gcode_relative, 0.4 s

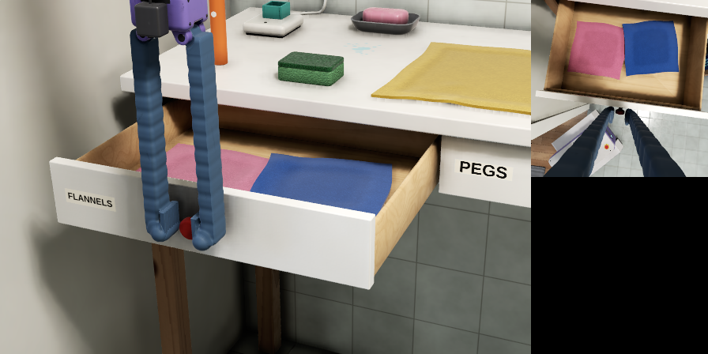R 569 177 782, -1 -1 -100, 71 -70 0, 36. Camera 344 -820 1314, 29 86 -42, 94 -33 -3

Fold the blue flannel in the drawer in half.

G91 G1 X0.2 Y-0.5 Z45.6 A0.0 B0.0 C0.0 S49.9
